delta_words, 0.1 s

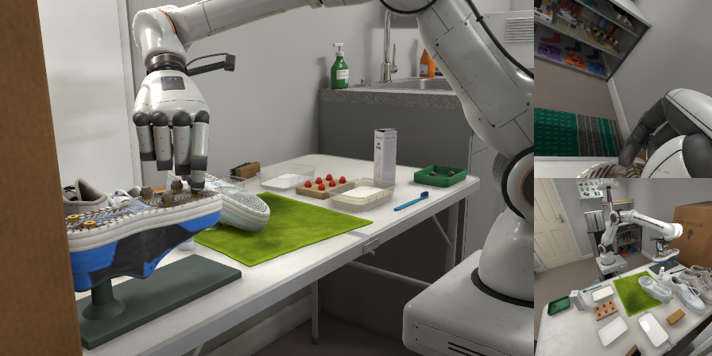R -119 212 774, 3 99 -12, 24 -12 -96, 3, tips 25 49 155, 26 82 158, 9 63 89, -15 61 79, -31 59 73. Base. Camera 1072, -1 24 97, 100 3 0

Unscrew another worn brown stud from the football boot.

R right 1 cw 1 tipright 1 close 3t500504498i500496498m500500500r500500500l500501500 B500500500
